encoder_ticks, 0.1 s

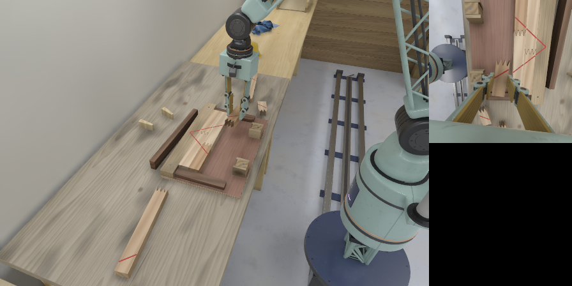R joints -1 22 117 2 41 -83, 655 16 112, 0 2 -100, 99 -14 -1, 38. Torso joints 10. Base. Camera 412 946 786, 25 -71 -66, -94 -34 0
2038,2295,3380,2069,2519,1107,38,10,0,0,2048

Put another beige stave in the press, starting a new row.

2051,2305,3383,2045,2507,1032,1,10,0,0,2048
